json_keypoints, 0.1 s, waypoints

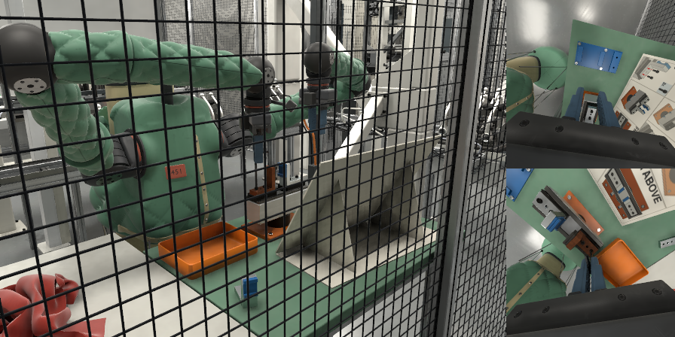R 492 7 1035, -1 0 -100, 86 -51 -1, 4. L 457 276 1066, 0 0 -100, 100 -1 0, 25. Camera 1281 -689 1310, -73 63 -28, 66 75 -2
{"right": {"points": [492.3, 7.0, 1155.3, 481.1, 13.4, 1035.4, 502.1, 0.8, 1035.2]}, "left": {"points": [456.9, 275.4, 1186.1, 479.5, 275.7, 1066.1, 434.0, 276.0, 1066.1]}}

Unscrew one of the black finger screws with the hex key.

{"right": {"points": [495.2, 4.1, 1155.3, 489.6, 13.3, 1035.3, 499.6, -4.3, 1035.2]}, "left": {"points": [457.0, 275.3, 1186.7, 479.7, 275.4, 1066.7, 434.2, 275.3, 1066.7]}}
